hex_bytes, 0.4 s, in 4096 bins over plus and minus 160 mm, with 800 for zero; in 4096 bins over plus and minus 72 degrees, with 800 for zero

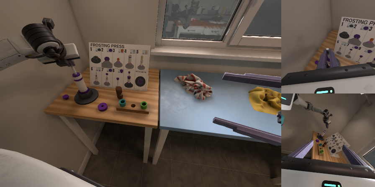R 229 206 204, -85 15 51, 41 -43 80, 128. L -360 256 501, -32 64 70, 91 0 42, 11. Base. Camera 499, 0 68 73, 100 0 0

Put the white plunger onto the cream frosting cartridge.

8008008008008008000007A380184D800800800F0C800800800
